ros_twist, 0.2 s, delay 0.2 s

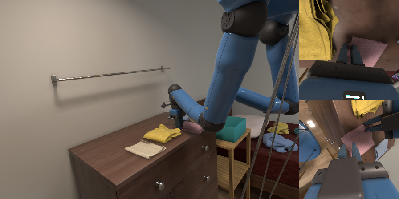R 348 -37 240, 57 10 -82, 82 -13 55, 20. L 484 -10 204, 0 -10 -100, 0 -100 10, 17. Base. Camera -79 763 558, 70 -69 -18, -71 -70 -10

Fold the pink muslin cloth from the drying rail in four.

right_twist: {linear: {x: 0.000, y: 0.000, z: 0.000}, angular: {x: 0.00, y: 0.00, z: 0.00}}
right_gripper: {position: 0.020}
left_twist: {linear: {x: 0.002, y: -0.014, z: 0.000}, angular: {x: -0.01, y: 0.02, z: 0.00}}
left_gripper: {position: 0.009}
cmd_vel: {linear: {x: 0.000, y: 0.000}, angular: {z: 0.00}}
